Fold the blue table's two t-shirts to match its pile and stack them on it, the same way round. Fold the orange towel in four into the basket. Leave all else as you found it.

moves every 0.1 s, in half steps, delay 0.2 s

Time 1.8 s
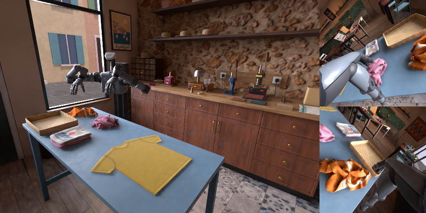C517 R300591645499600500465500406096t517487622i529606624m506607625r482607621e242570721 L388579612500600499535501594096t517513622i529394623m506393625r482393621e460584675

hold
B500500502
B500500508
B500500518
B500500528
R504500499 L504500499 B500500536
B500500543
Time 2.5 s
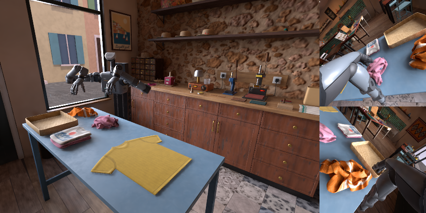C517 R303591643500600500468500405096t517487622i529606624m506607625r482607621e243570716 L392579613500600499532501595096t517513622i529394623m506393625r482393621e463584679

L502500502 B500500549
B500500555
R502498500 B500500561
L502500500 B500500567
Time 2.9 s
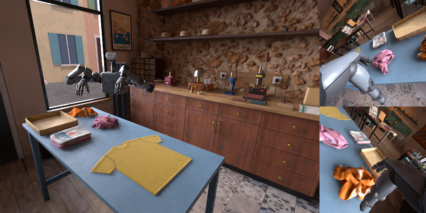C517 R320591636499600500481500402096t517487622i529606624m506607625r482607621e252570699 L413579618500600499519501598096t517513622i529394623m506393625r482393621e475584695

B500500572
B500500576
L502498502 B500500579
B500500581
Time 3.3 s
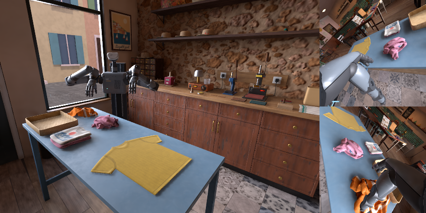C517 R351591630499600500505500400096t517487622i529606624m506607625r482607621e268570676 L445579634500600499495501600096t517513622i529394623m506393625r482393621e486584720

B500500583
B500500583
B500500582
B500500580
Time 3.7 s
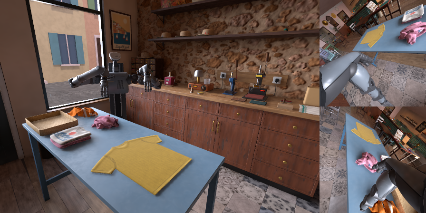C517 R380591631499600500526500404096t517487622i529606624m506607625r482607621e292570656 L471579655500600499474501596096t517513622i529394623m506393625r482393621e492584752

B500500578
B500500575
B500500571
B500500566
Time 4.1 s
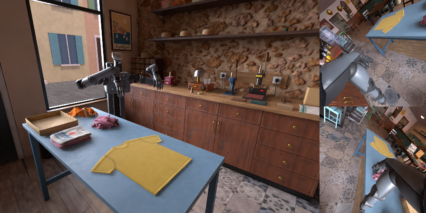C517 R411591639499600500549500413096t517487622i529606624m506607625r482607621e319570642 L493579684500600499451501587096t517513622i529394623m506393625r482393621e491584783

B500500559
L499500499 B500500553
B500500546
B500500539
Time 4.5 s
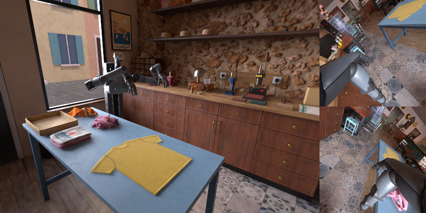C517 R436591652499600500566500425096t517487622i529606624m506607625r482607621e342570636 L507579714500600499434501575096t517513622i529394623m506393625r482393621e485584807

L499498498 B500500530
R497500500 B500500522
L498500497 B500500514
R498500497 L498500497
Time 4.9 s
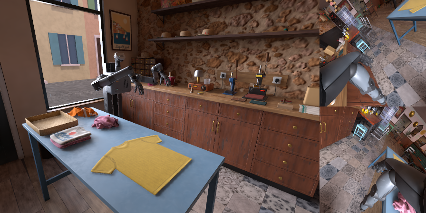C517 R446591660499600499573500432096t517487622i529606624m506607625r482607621e354570634 L511579728500600499427501568096t517513622i529394623m506393625r482393621e480584818

B502500501
B506500499
B510500500
B514500500
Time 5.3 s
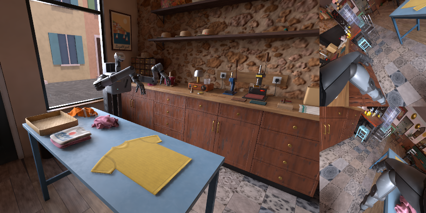C517 R447591660499600499574500433096t517487622i529606624m506607625r482607621e356570633 L511579729501600499426501567096t517513622i529394623m506393625r482393621e480584819

B519500500
B523500500
B527500500
B531500500
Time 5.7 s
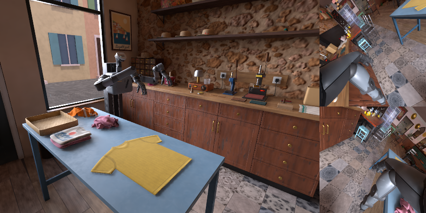C517 R453591655500600499574500433096t517487622i529606624m506607625r482607621e362570628 L516579725501600499426501567096t517513622i529394623m506393625r482393621e486584814

B535500500
B538500500
B542500500
B546500500
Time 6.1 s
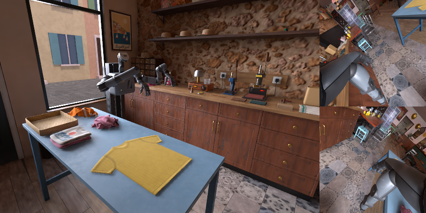C517 R465591644499600499574500433096t517487622i529606624m506607625r482607621e373570618 L529579714501600499426501567096t517513622i529394623m506393625r482393621e497584804

B550500500
B553500500
B555500500
B558500500
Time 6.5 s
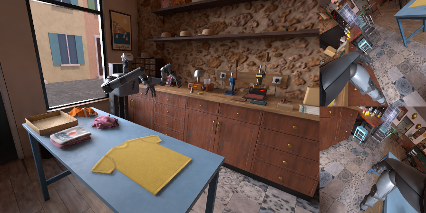C517 R481591630499600499574500433096t517487622i529606624m506607625r482607621e389570604 L545579699501600499426501567096t517513622i529394623m506393625r482393621e513584789

B561500500
B563500500
B565500500
B568500500
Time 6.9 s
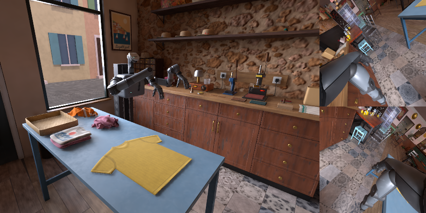C517 R501591612499600499574500433096t517487622i529606624m506607625r482607621e409570586 L565579681501600499426501567096t517513622i529394623m506393625r482393621e533584771

B570500500
B571500501
B572500501
B573500500
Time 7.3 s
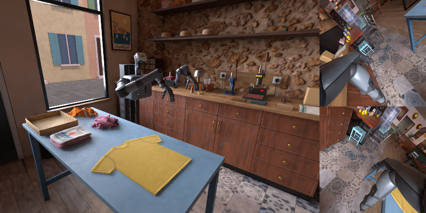C517 R521591594499600500574500433096t517487622i529606624m506607625r482607621e432570565 L584579664501600499426501567096t517513622i529394623m506393625r482393621e555584751

B574500500
B574500500
B574500500
B575500500
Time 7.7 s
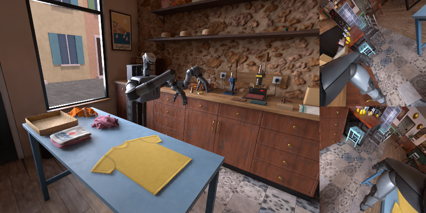C517 R548591570499600500574500433096t517487622i529606624m506607625r482607621e456570544 L612579639501600499426501567096t517513622i529394623m506393625r482393621e580584729

B575500500
B574500500
B573500500
B572500501
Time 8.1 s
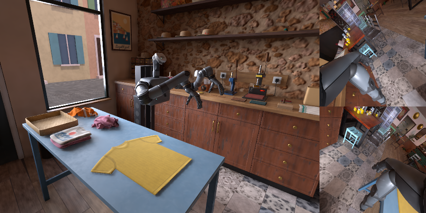C517 R570591551499600500574500433096t517487622i529606624m506607625r482607621e481570522 L633579620501600499426501567096t517513622i529394623m506393625r482393621e604584707

B571500501
B570500500
B568500500
B566500500
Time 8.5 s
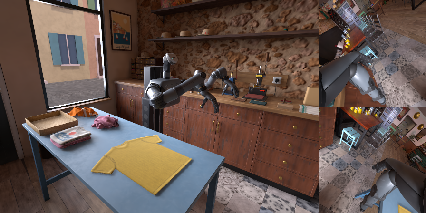C517 R593591530499600500574500433096t517487622i529606624m506607625r482607621e504570501 L657579599501600499426501567096t517513622i529394623m506393625r482393621e627584687

B564500500
B562500500
B559500500
B556500500
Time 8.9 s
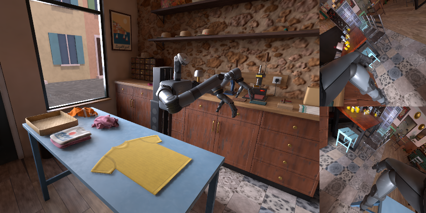C517 R617591508499600500574500433096t517487622i529606624m506607625r482607621e525570482 L681579577500600499426501567096t517513622i529394623m506393625r482393621e649584668

B553500500
B550500500
B547500500
B543500500
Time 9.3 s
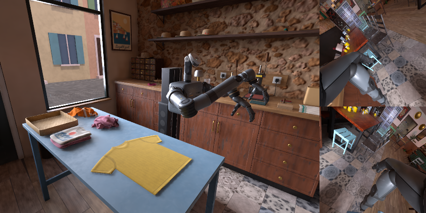C517 R633591494499600500574500433096t517487622i529606624m506607625r482607621e543570466 L697579563500600499426501567096t517513622i529394623m506393625r482393621e666584652

B539500500
B536500500
B532500501
B528500501
